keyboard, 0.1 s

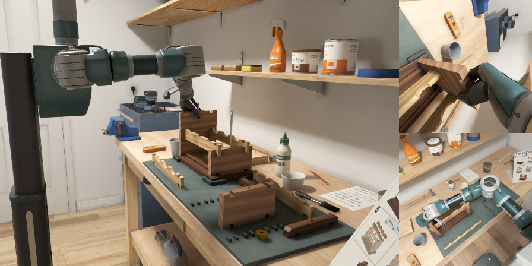R -15 238 1489, 60 80 9, -46 24 85, 18, tips 15 29 125, 20 63 125, 3 61 126, -12 58 121, -28 59 109. Base. Camera 448, 0 21 98, 100 -1 0

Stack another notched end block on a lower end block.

> thumb 0 -3 0 index 0 2 0 middle 0 2 0 ring 0 2 0 little 0 2 0
